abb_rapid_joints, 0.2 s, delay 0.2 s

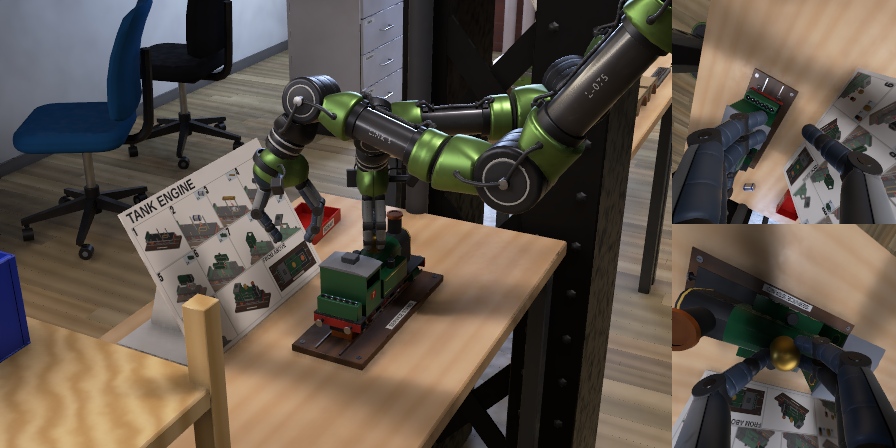R joints -30 35 53 -32 -89 -89, 611 40 1003, -8 12 -99, -49 86 15, 23, tips 0 -21 144, 12 19 146, -12 19 146. L joints -1 28 78 -12 -76 -156, 670 221 1083, -13 -6 -99, 92 37 -14, 38, tips 0 29 146, 12 -27 146, -12 -27 146. Torso joints 830. Base. Camera -81 1423 1756, 44 -79 -42, -88 -48 -2
T_ROB_R: MoveAbsJ [-29.9,35.2,52.6,-31.6,-88.6,-88.7], vmax, fine, tool0;
T_ROB_R: g_MoveTo 22.6;
T_ROB_R: Set_thumb [0.0,-20.8,144.3];
T_ROB_R: Set_index [11.5,19.0,146.3];
T_ROB_R: Set_middle [-11.5,18.7,145.9];
T_ROB_L: MoveAbsJ [-1.5,28.0,78.1,-12.4,-76.4,-156.4], vmax, fine, tool0;
T_ROB_L: g_MoveTo 37.9;
T_ROB_L: Set_thumb [0.0,28.5,145.6];
T_ROB_L: Set_index [11.5,-26.5,146.4];
T_ROB_L: Set_middle [-11.5,-26.5,146.4];
Set_torso [829.7];
Set_base [0.0,0.0,0.0];

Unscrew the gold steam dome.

T_ROB_R: MoveAbsJ [-28.4,28.5,63.9,-17.4,-65.2,-146.0], vmax, fine, tool0;
T_ROB_R: g_MoveTo 8.1;
T_ROB_R: Set_thumb [0.0,-6.6,139.0];
T_ROB_R: Set_index [11.5,8.3,142.5];
T_ROB_R: Set_middle [-11.5,8.6,142.2];
T_ROB_L: MoveAbsJ [-1.5,27.9,78.2,-12.5,-76.4,-156.4], vmax, fine, tool0;
T_ROB_L: g_MoveTo 38.1;
T_ROB_L: Set_thumb [0.0,28.6,145.0];
T_ROB_L: Set_index [11.5,-26.9,146.5];
T_ROB_L: Set_middle [-11.5,-26.9,146.5];
Set_base [-0.1,-0.1,0.0];
